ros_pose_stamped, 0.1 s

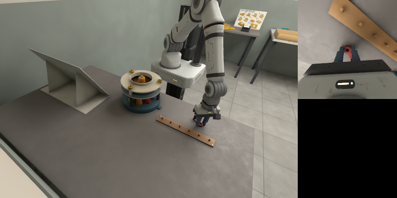R 413 400 16, 0 -1 -100, 68 -73 0, 24. Base. Camera 993 458 578, -64 -44 -63, -59 80 5
pose: {position: {x: 0.4131, y: 0.3996, z: 0.0159}, orientation: {x: 0.931, y: 0.365, z: -0.003, w: 0.004}}
gripper: {position: 0.0235}
base: {forward: 0.0000, left: 0.0000, turn_left: 0.000}

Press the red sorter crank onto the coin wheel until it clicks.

pose: {position: {x: 0.4130, y: 0.3996, z: 0.0159}, orientation: {x: 0.931, y: 0.365, z: -0.002, w: 0.003}}
gripper: {position: 0.0005}
